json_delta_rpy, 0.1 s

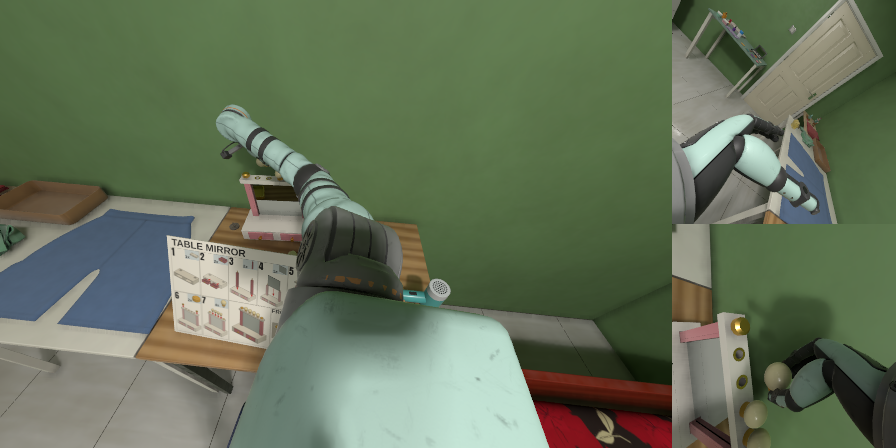R 385 -747 303, -41 -19 -89, 56 -82 -8, 15, tips 10 25 104, 17 52 105, 3 51 105. L 407 108 362, 48 -88 1, -84 -46 29, 81, tips 13 10 103, 18 -89 104, 3 -89 105. Base. Head -80 45. Camera 30 -82 721, 9 -70 -71, -98 -17 5

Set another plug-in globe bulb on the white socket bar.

{"right": {"position": {"x": -0.4, "y": 0.0, "z": 0.1}, "rotation": {"roll": 1.4, "pitch": -3.5, "yaw": -1.7}, "grip": 0.01, "thumb": {"thumb_x": -1.1, "thumb_y": -1.0, "thumb_z": 1.0}}}
